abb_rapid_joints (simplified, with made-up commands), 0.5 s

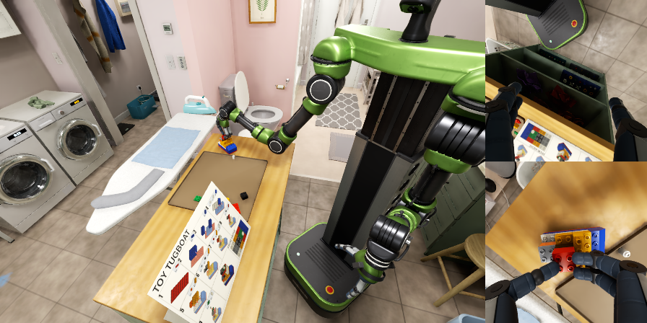R joints 67 23 92 -13 -75 -162, 288 -762 90, 0 -3 -100, -7 100 -3, 16, tips 0 -17 129, 12 16 130, -12 16 130. L joints 6 -16 142 -9 -101 -128, 360 210 105, 4 -40 -92, 56 77 -31, 126, tips 0 75 145, 12 -74 147, -12 -74 147. Torso joints 641. Base. Camera 787 325 880, -37 -66 -65, -84 54 -6
T_ROB_R: MoveAbsJ [66.5,22.6,92.5,-13.2,-75.3,-161.9], v10, fine, tool0;
T_ROB_R: g_MoveTo 16.3;
T_ROB_R: Set_thumb [0.0,-17.2,128.7];
T_ROB_R: Set_index [11.5,16.1,129.6];
T_ROB_R: Set_middle [-11.5,16.3,130.5];
T_ROB_L: MoveAbsJ [6.2,-16.2,141.9,-8.5,-101.1,-128.3], v10, fine, tool0;
T_ROB_L: g_MoveTo 126.1;
T_ROB_L: Set_thumb [0.0,75.2,145.4];
T_ROB_L: Set_index [11.5,-74.1,146.5];
T_ROB_L: Set_middle [-11.5,-74.1,146.5];
Set_torso [641.1];
Set_base [0.0,0.0,0.0];

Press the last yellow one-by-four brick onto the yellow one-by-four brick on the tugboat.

T_ROB_R: MoveAbsJ [60.8,17.4,101.9,-13.4,-79.7,-162.3], v100, fine, tool0;
T_ROB_R: g_MoveTo 27.1;
T_ROB_R: Set_thumb [0.0,-23.0,129.7];
T_ROB_R: Set_index [11.5,21.0,130.1];
T_ROB_R: Set_middle [-11.5,21.4,130.4];
T_ROB_L: MoveAbsJ [6.4,-16.2,141.9,-8.5,-101.0,-128.4], v10, fine, tool0;
